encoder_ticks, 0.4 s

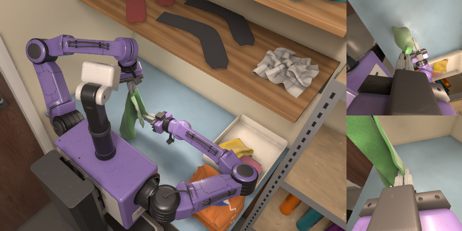R joints 89 35 79 119 -51 -13 -41, 380 131 139, -3 95 -31, 100 4 0, 7. L joints 161 47 65 118 0 -118 160, 326 154 339, 7 0 -100, 83 -55 6, 4. Torso joints 641. Base. Camera -241 -493 1189, 51 39 -76, 64 -77 4
3056,2451,2947,3398,1466,1897,1583,7,3883,2587,2793,3392,2049,703,3872,4,641,0,0,2048

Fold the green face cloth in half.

3055,2451,2947,3398,1466,1897,1583,0,3883,2586,2793,3392,2050,702,3872,6,641,0,0,2048
